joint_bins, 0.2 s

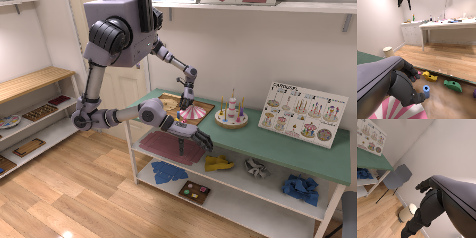R joints -28 9 136 0 -50 -1, 380 -302 306, 36 -12 -92, 93 13 35, 96, tips 15 -12 123, 26 105 124, 5 106 125, -16 106 122, -40 102 103. L joints -32 48 93 95 -68 -73, 139 392 95, -38 -21 -90, -48 88 0, 38, tips 15 -20 125, 23 -73 126, 5 -73 126, -11 -40 66, -27 -37 59. Torso joints 730. Base. Camera 522 -1008 885, -24 82 -52, 97 26 -4

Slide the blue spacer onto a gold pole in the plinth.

128 129 128 128 128 129 255 128 128 128 128 128 128 128 128 128 128 128 128 128 128 128 129 125 126 126 127 127 100 128 128 128 128 128 128 128 128 128 128 128 128 128 128 128 128 128 128 128
